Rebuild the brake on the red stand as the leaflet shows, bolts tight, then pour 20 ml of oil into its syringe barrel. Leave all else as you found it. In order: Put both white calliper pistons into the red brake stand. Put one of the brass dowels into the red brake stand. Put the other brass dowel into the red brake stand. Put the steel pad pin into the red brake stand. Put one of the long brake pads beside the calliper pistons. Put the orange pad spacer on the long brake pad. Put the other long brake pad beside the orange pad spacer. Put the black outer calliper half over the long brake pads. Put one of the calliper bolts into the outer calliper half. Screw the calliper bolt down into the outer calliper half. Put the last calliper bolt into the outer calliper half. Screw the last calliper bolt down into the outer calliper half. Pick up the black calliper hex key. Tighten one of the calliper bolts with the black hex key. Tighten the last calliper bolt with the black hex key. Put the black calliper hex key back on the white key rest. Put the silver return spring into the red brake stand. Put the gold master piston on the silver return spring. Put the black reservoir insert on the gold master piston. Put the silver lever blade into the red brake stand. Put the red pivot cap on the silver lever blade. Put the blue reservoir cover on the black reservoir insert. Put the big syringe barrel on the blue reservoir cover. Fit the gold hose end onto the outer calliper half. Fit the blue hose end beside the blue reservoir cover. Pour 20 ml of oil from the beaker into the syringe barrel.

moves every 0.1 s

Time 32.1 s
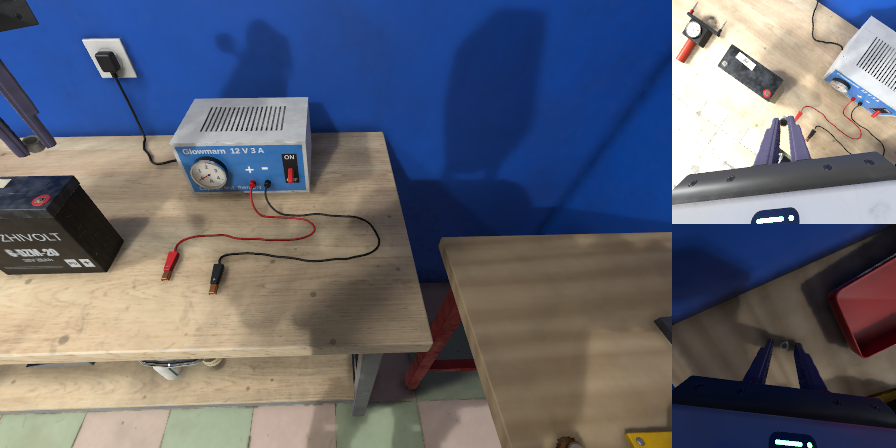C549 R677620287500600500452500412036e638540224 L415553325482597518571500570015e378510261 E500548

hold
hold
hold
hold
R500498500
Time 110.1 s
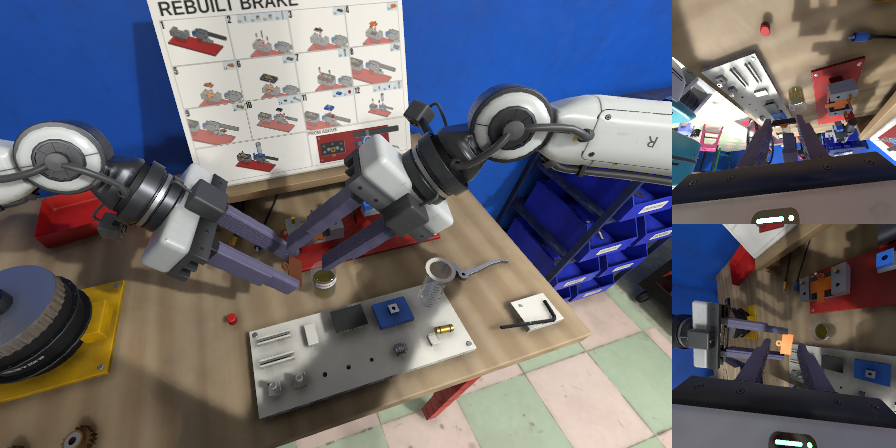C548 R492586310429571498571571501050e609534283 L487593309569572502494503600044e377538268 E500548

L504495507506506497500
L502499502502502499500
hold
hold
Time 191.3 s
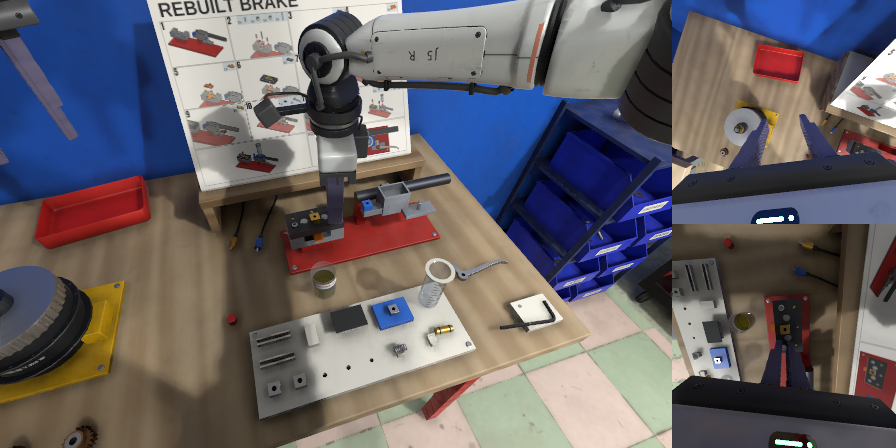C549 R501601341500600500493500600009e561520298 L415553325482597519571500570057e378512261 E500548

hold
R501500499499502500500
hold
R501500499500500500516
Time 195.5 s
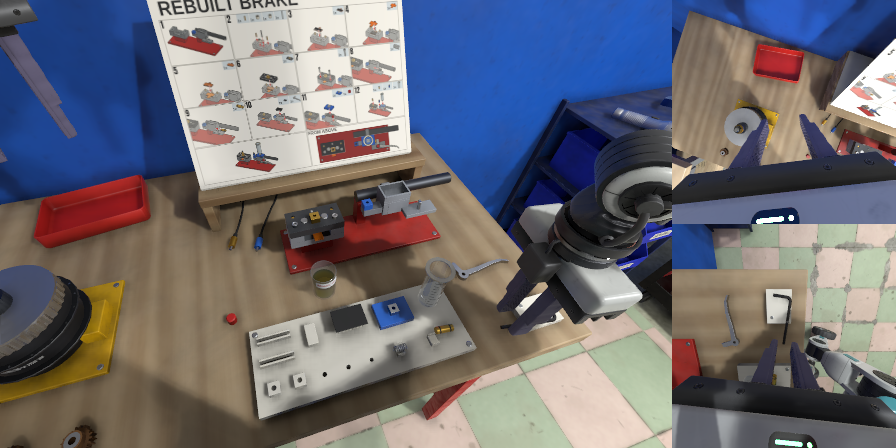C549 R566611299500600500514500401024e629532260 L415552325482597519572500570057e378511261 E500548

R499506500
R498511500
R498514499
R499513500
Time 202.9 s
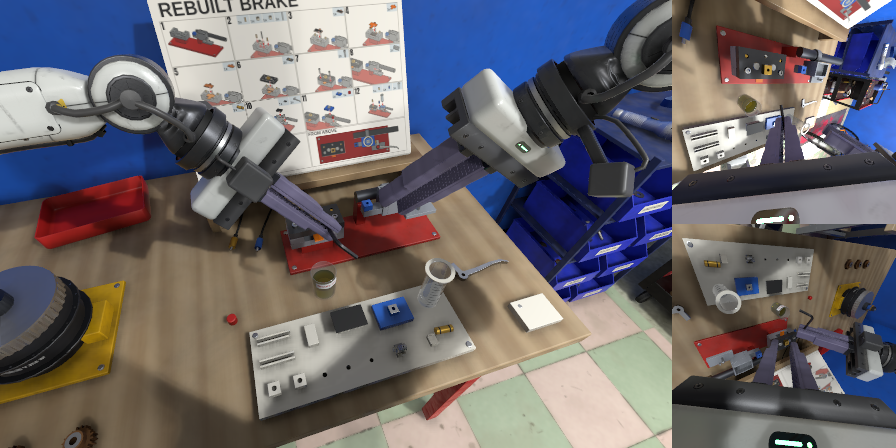C548 R521573321442579518419445481022e623527268 L500585320565576504563444554003e390530282 E500548

R533488501518471480500 L499498505475470503500e508487505
R533489501517470480500 L499498505475470503500e509486505
R533490501516470481500 L499499505476470503500e510486505
R533490501514469481500 L500499505477469503500e511486505
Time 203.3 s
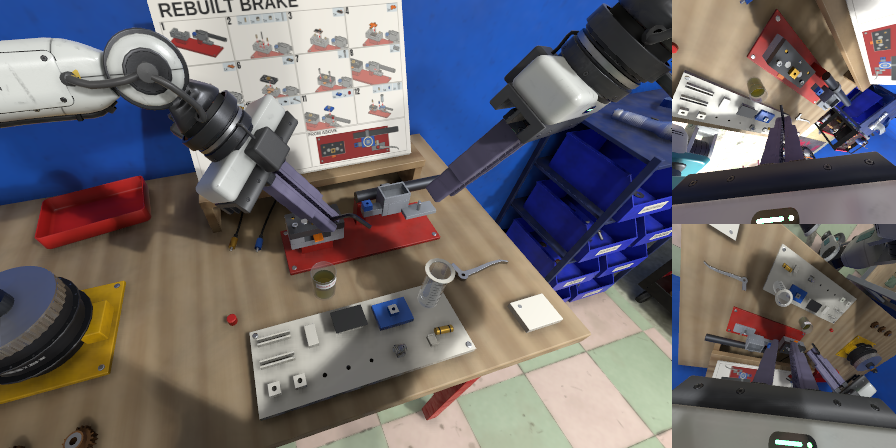C549 R536568322459589518427479435022e623523266 L500584323559581503531474592003e394524284 E500548

R533489501512468480500 L499499505478469503500e510486504
R533490501511467480500 L499499505478468504500
R533490501510467480500 L499499506478468504500
R534491501508467480500 L500499506479468504500
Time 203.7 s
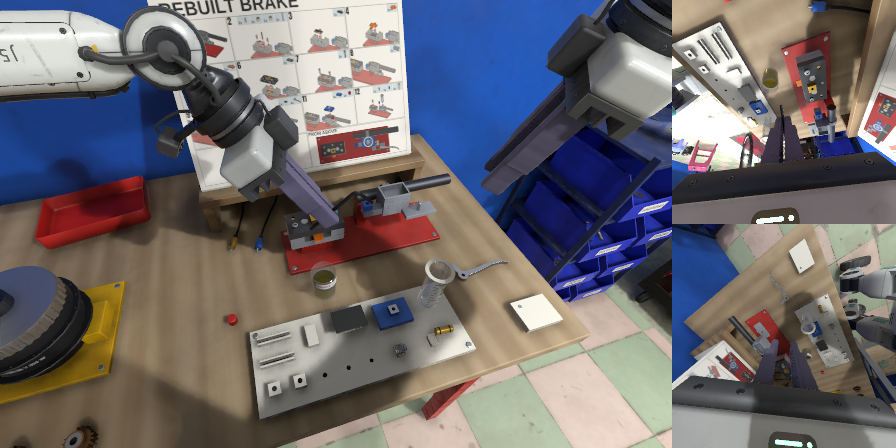C548 R551563322478596518466510407022e623520266 L499584325553585502484508598003e399518286 E500548

R533491501506466480500e498492499 L499500505480467504500
R533491501504466480500e498492499 L499501505480467504500
R534490502502466480500e498492499 L499500505481467504500
R533491502500466480500 L499501506481466505500e516483502
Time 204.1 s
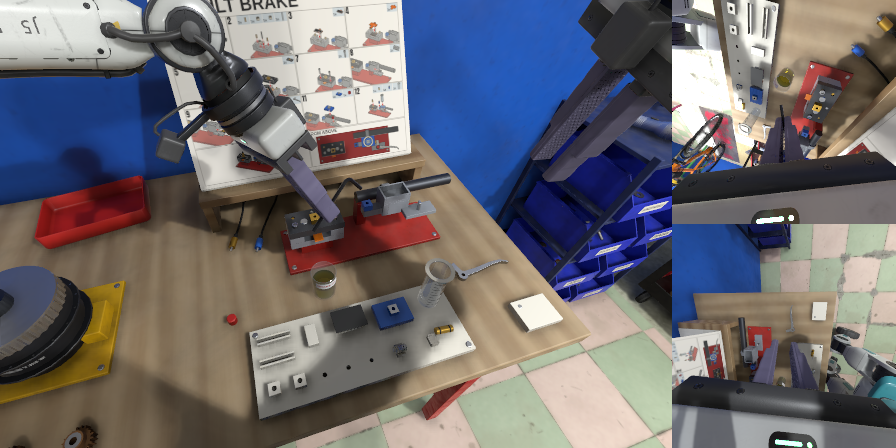C548 R564559322495598519514519403022e622516265 L499584327548588500444530577003e405513287 E500548

R535491502499466480500 L499501505482466505500
R540490501497467481500e502494494 L500501505483466505500
R540490501497474484500e504491489 L499502505483465505500
R535491502498484490500e506493487 L499503505484465505500
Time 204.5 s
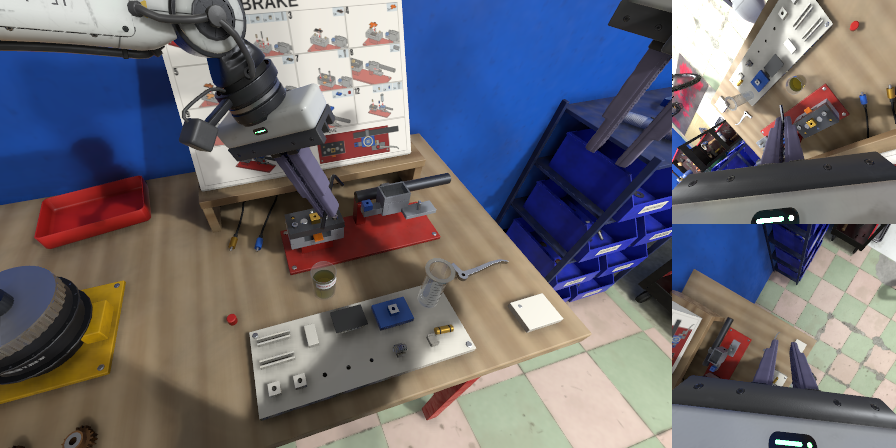C549 R582554323516597518565504424022e623514262 L499585329540592499411539522003e412506288 E500548

R524494501499493495500e505496490 L499503505485465506500
R511497500 L500504504485464506500
L500505503486464506500
R500500501500500500500 L499505503487464506500
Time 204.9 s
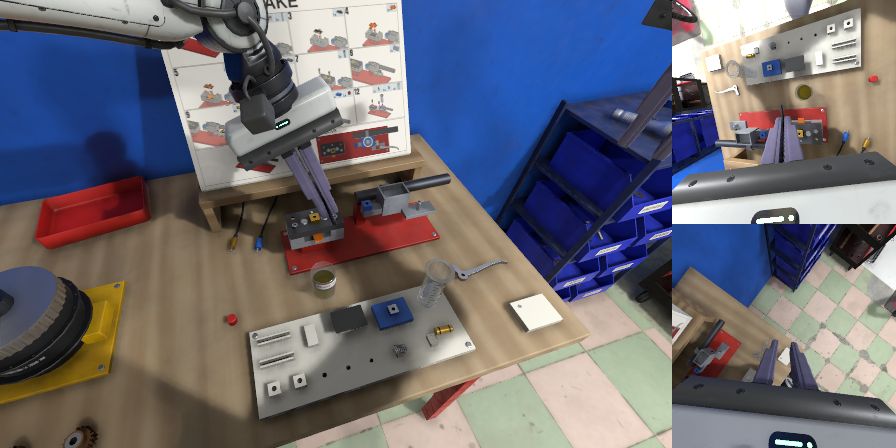C549 R588553323519597518570500428022e625513259 L498587331533594497412530464003e420501289 E500548

L500504503487464506500
L500504502488464506500
L500505502489464506500e514498501
L499507501489464506500e509505504
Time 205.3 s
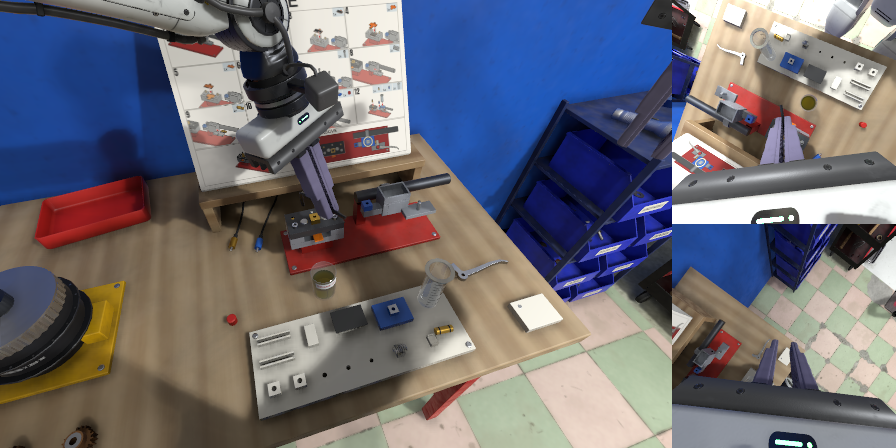C548 R588553323519597518570500428022e624513260 L498588332526596496443512419003e427498289 E500548

L499508501491469505500e507506505
L500509501494477504500e504507505
L500507501497486503500e502507504
L500504500
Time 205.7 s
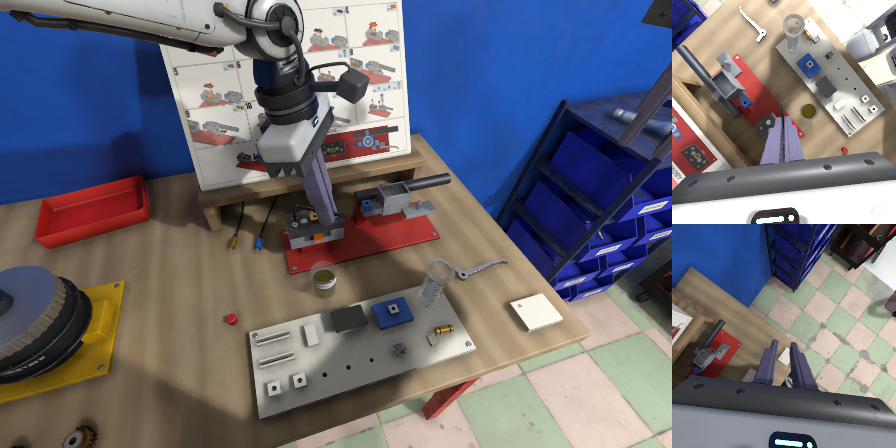C548 R588553323519597518570500428022e624513260 L498592333521598495475500403003e429501291 E500548

L500501500499499500500
hold
hold
L500501500501500500500
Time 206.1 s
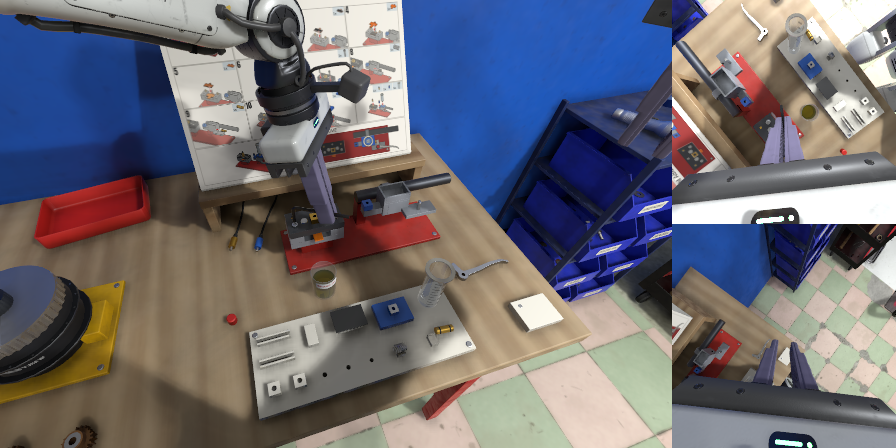C549 R588552323519597518570500428022e625513259 L498592333522597494476499403003e429501291 E500548

L501503500502499499500
L501504500
L499505500500501500500
L499504498500505500500
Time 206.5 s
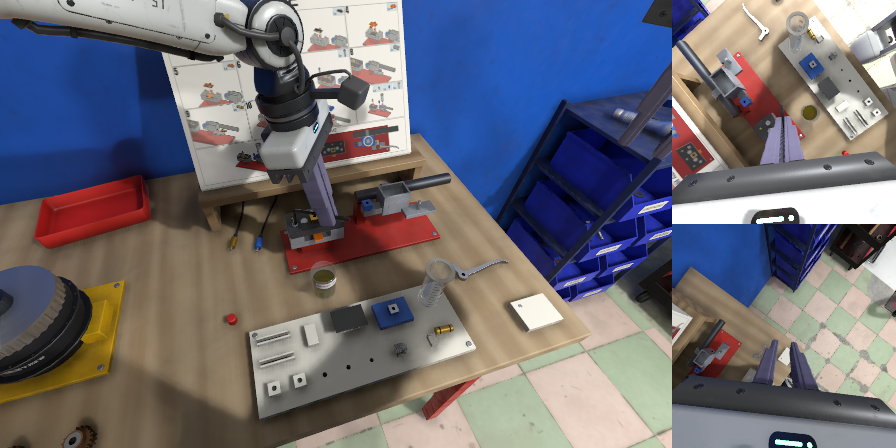C548 R588552323519597518570500428022e625513260 L498593333522597496477501403003e429502291 E500548

L499502496500508500500
L499501495500510500500
L499501495500511500500
L499500495500511500500
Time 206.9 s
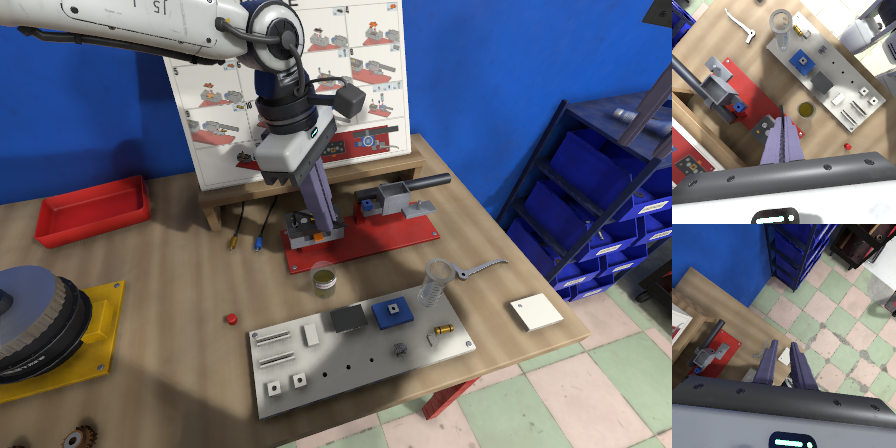C548 R588552323519597518570500428022e625513260 L498594331521598493463501407003e428503292 E500548

L498500495499511499500
L498501495499511499500
L498501495500511500500
L498502495500511500500
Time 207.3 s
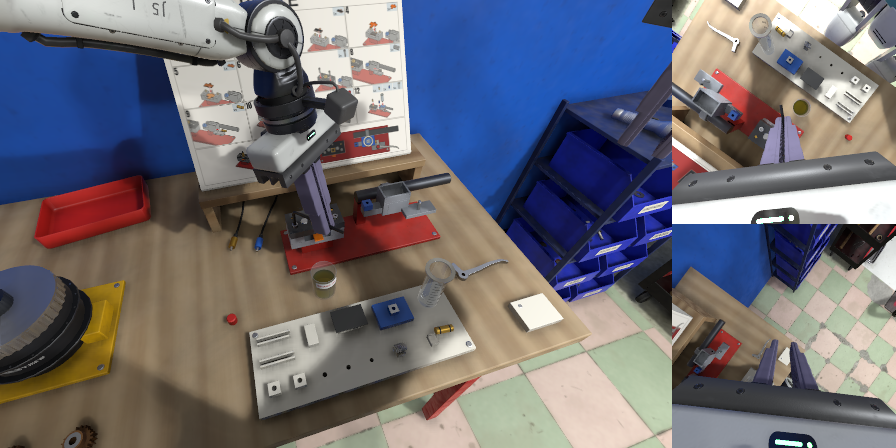C548 R588552323519597518570500428022e625513260 L497594329520597490451501413003e427504292 E500548

L497501495500512499500
L495501493500517499500
L493501491499522500500
L492502491499525500500
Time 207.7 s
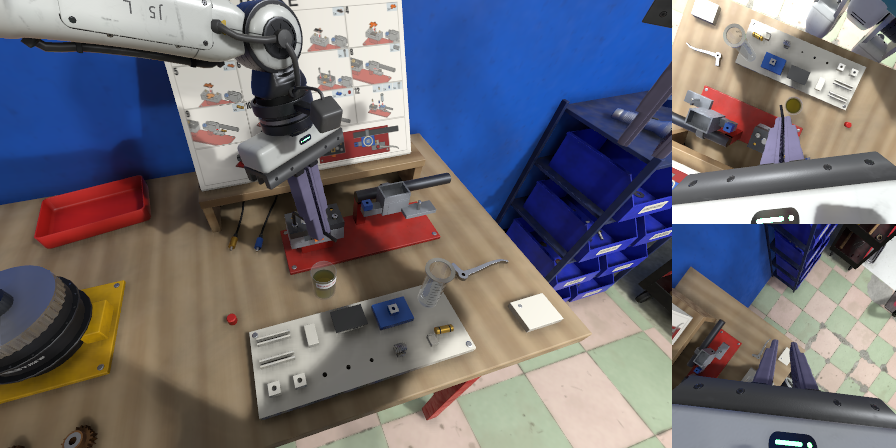C548 R588552323519597518570500428022e625513260 L494594326517598486430501429003e426506293 E500548

L491501492499525500500
L490501493499525500500
L490501494499524500500
L493502496500515500500
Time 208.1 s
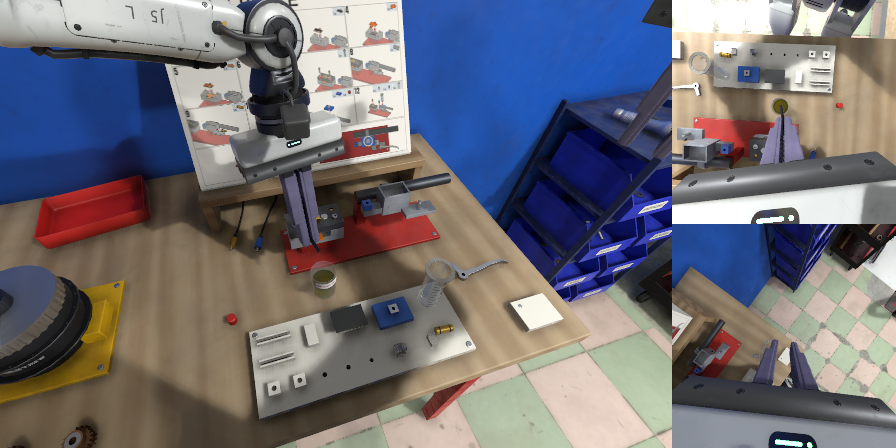C548 R588552323519597518570500428022e625513260 L490594323511597480410501457003e425509294 E500548

L497502498500507500500
hold
hold
L498502499499505500500
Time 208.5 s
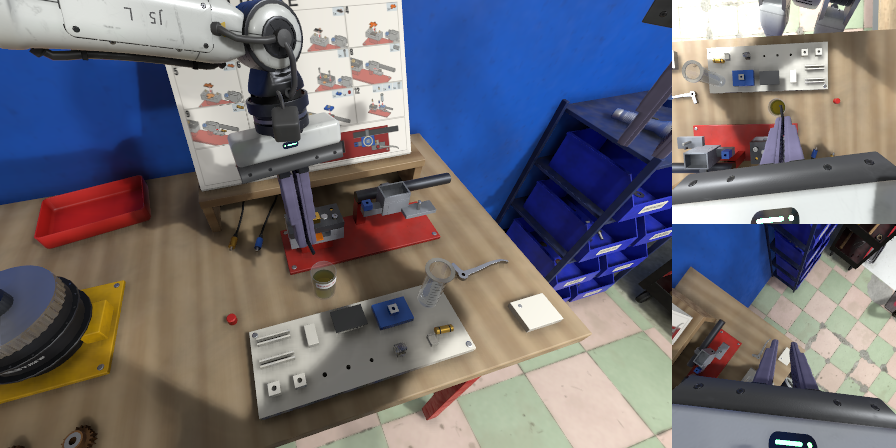C548 R588552323519597518570500428022e625513260 L490594323510598480408501461003e424509294 E500548

L495502498499510500500
L492502497499515500500
L489502497499519501500
L487502498500523501500
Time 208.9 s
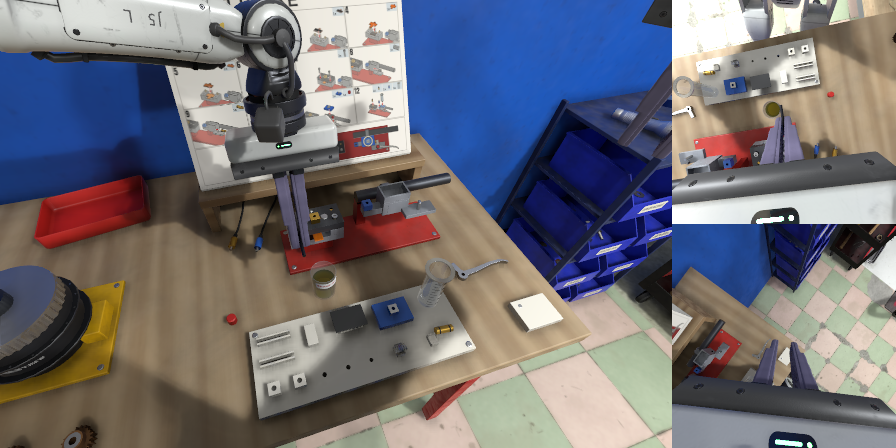C548 R588553323519597518570500428022e624513260 L487594322506597478402502479003e424510294 E500548

L485502499500526501500
L485502500500526501500e502501501
L484502502500526501500e503500501
L484502504500527502500
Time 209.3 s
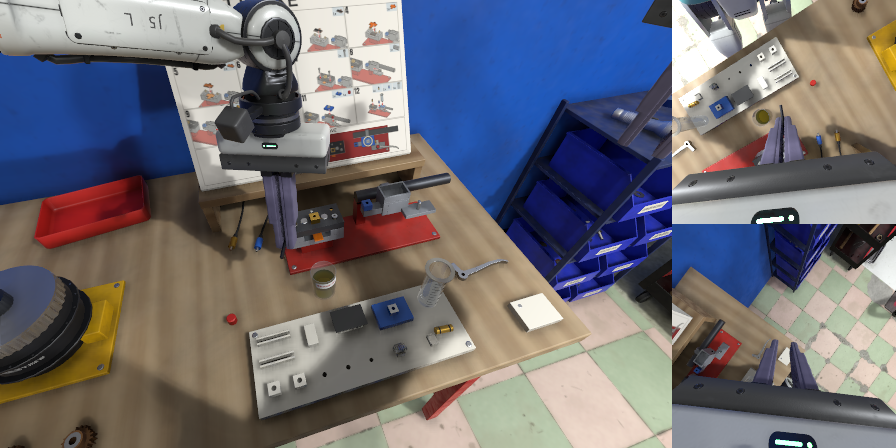C548 R588553323518597518570500428022e624513260 L482594322499597478401502514003e424510294 E500548

L484502505500527502500
R499500500 L484502507500526502500
L484502509501526502500
L485502511501527502500
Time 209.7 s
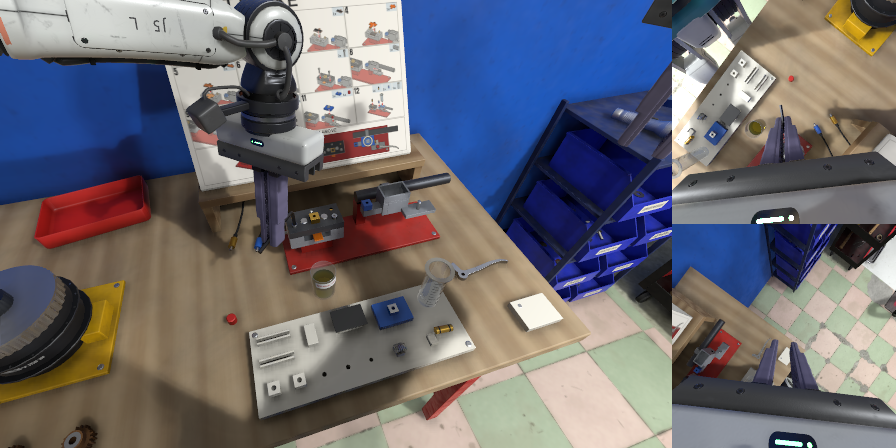C548 R588552323518597519570500428022e624513260 L476594324490597479413501549003e424512295 E500548

L486502512501527501500
L487502514502527501500
L488502515502527501500
L490502515502524501500
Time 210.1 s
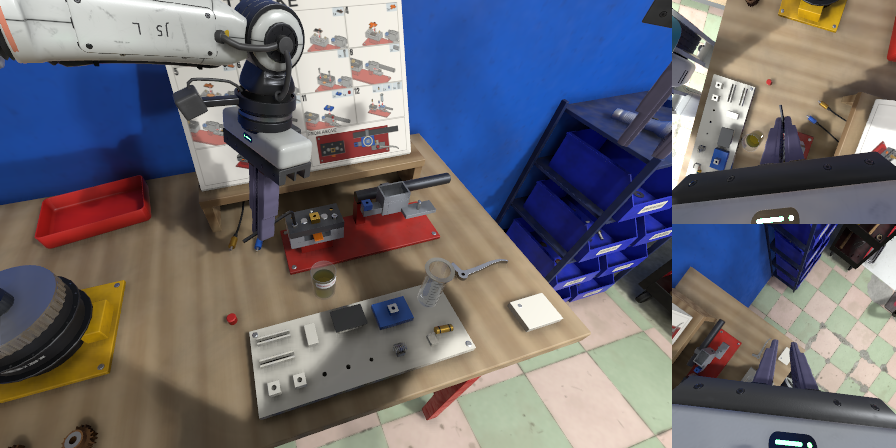C548 R588552323519596519570500428022e624513260 L472594327483597484436502577004e424513295 E500548

L492502515502520501500
L494502512503513501500
hold
hold
